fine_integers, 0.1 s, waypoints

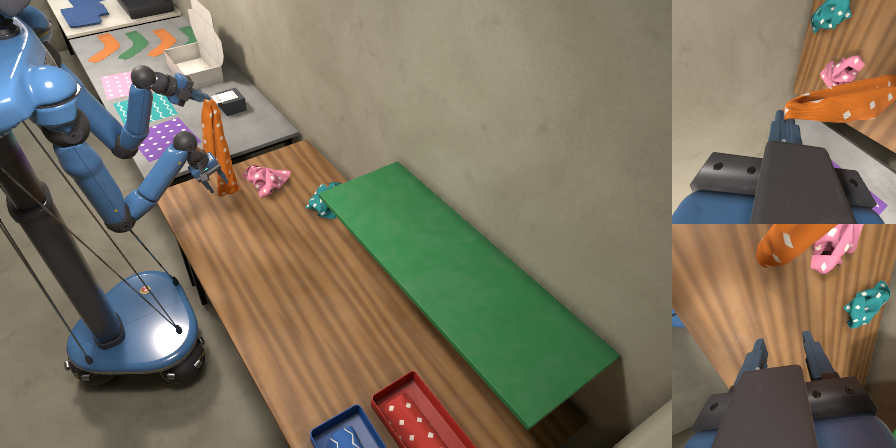R 456 -165 218, 34 1 -94, 94 0 34, 52. L 520 13 455, 82 0 -57, -57 -1 -82, 2. Base. Camera 126 -1480 1348, 38 59 -72, 85 -52 2
45605,-16495,21811,20275,20386,3649,5199,52007,1289,45499,-16499,16392,-8584,187,0,0,0

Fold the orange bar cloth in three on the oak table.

45622,-16508,21832,20274,20386,3649,5199,52054,1376,45527,-16482,16397,-8583,0,11,-73,-1
